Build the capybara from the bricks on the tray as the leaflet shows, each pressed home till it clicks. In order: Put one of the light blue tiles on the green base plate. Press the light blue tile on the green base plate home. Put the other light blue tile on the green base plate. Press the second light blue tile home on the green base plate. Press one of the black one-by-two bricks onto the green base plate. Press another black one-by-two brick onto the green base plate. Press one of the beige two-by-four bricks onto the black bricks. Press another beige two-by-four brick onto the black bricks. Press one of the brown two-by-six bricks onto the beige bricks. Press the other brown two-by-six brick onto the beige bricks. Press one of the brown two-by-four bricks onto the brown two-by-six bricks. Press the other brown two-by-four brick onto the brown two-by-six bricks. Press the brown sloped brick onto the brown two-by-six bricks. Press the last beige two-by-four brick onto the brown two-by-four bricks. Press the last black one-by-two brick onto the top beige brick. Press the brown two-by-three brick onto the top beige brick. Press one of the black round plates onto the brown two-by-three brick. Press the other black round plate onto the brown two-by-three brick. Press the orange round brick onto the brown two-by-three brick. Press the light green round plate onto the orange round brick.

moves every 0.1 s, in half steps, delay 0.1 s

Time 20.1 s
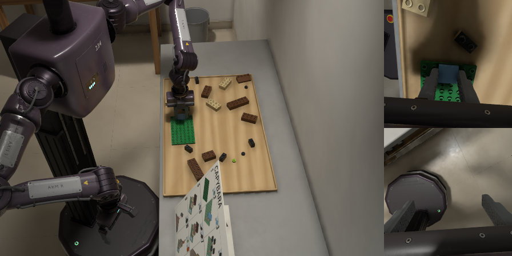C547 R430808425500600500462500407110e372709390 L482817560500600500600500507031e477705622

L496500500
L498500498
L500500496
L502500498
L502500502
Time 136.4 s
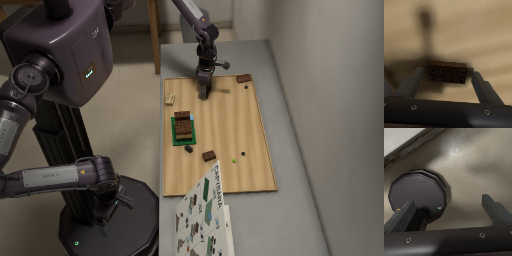C547 R430797425500600500462500407110e372698390 L510817600500600500468500405080e468692629

hold
hold
L500498500500500500460
L500498500500500500460
L498498500500500500460
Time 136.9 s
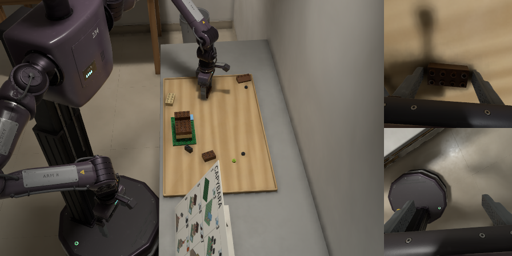C547 R430797425500600500462500407110e372698390 L510819600500600500468500405080e469693628

hold
L498498500500500500460
L498498500500500500490
L498498500500500500490
L498498500500500500490
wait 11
L494480494
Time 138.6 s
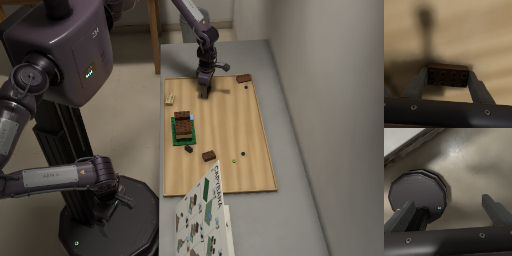C547 R430797425500600500462500407110e372698390 L510818600500600500468500405063e469693628

L489458482500502498500
L480444459500510498500
L472438437500520500500
L467440423500534502500
L463446417500546502500
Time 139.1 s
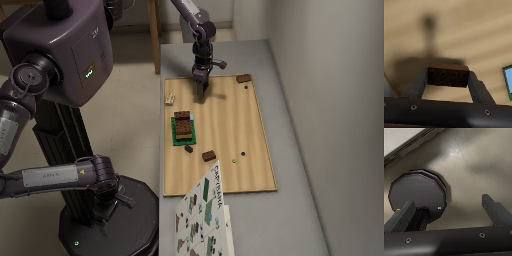C547 R430797425500600500462500407110e372698390 L504804587500600500453500412063e464690632

L463452413500550500500
L461456409500552500500
L459462410500552500500
L460466407500550500500e556496458
L458472408500550500500
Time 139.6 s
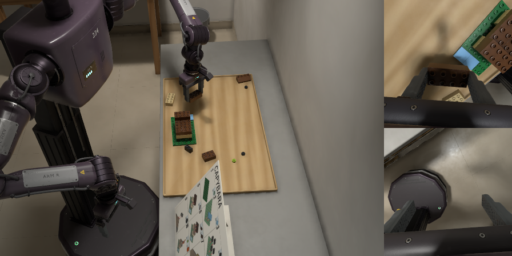C547 R430797425500600500462500407110e372698390 L494793562501600500417500445063e474689625

L458480406500552502500
L461492411500552502500
L465504425500548500500
L476518449498536500500
L487526472498524500500
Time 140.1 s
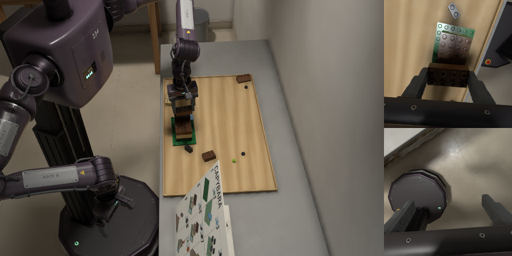C547 R430797424500600500462500407110e372698390 L484792540500600500401500487063e489691607

L494518492500512500500
hold
L500498502
hold
hold
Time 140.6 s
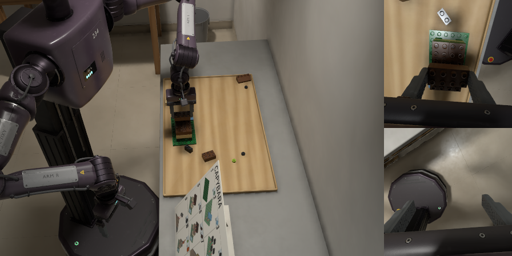C547 R430797425500600500462500407110e372698390 L484794539500600500400500492063e490693604

hold
L500500502
hold
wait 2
L498510502
L498522502
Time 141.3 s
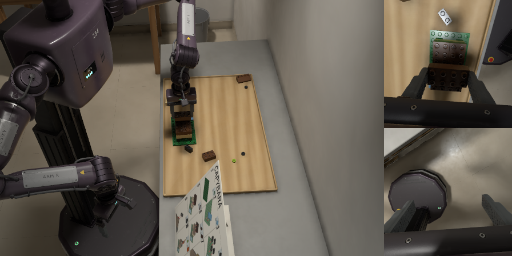C547 R430797425500600500462500407110e372698390 L484795539500600500400500492063e490693604

L500528502
L498528504e504508490
L498518504
L498508504
L496504506
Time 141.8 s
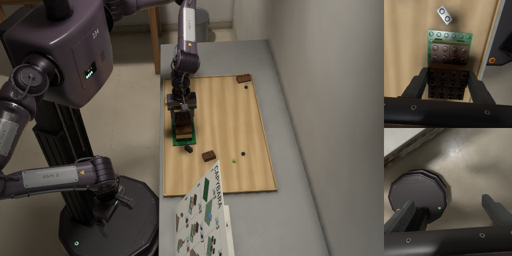C547 R430797425500600500462500407110e372698390 L484801539500600500400500492063e491695603

L494502504
L496502502
L500500502
L502500502
L504500502
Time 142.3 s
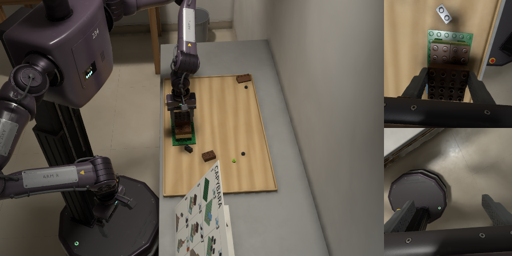C547 R430797425500600500462500407110e372698390 L484802539500600500400500492063e490695603

hold
L500500502
L498506502
L496510502
L498514502
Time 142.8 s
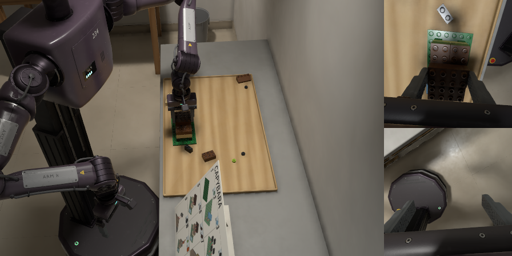C547 R430797425500600500462500407110e372698390 L484802539500600500400500492063e490695603

L498518502
hold
hold
L496506502
L496500502
